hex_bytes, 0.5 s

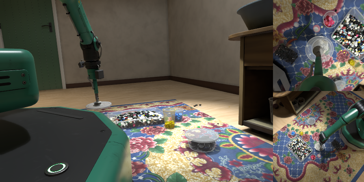R -188 180 804, 0 99 11, 62 -9 78, 0. Camera 350, -1 15 99, 100 7 0

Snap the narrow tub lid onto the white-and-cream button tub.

74C88D86B8567C3861FFF
